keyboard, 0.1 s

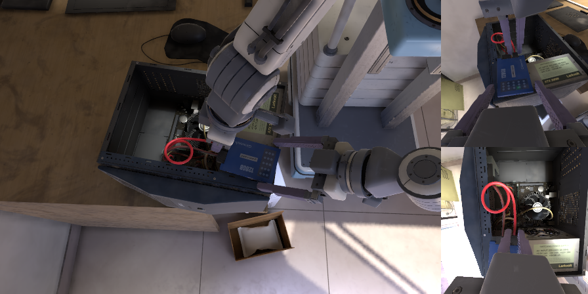R -32 531 203, -17 98 6, 32 0 95, 13. L 68 531 157, -71 64 28, 37 0 93, 80. Camera 728, -5 94 34, 100 5 0

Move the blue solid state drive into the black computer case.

R> x13 L> d10 r9 s3
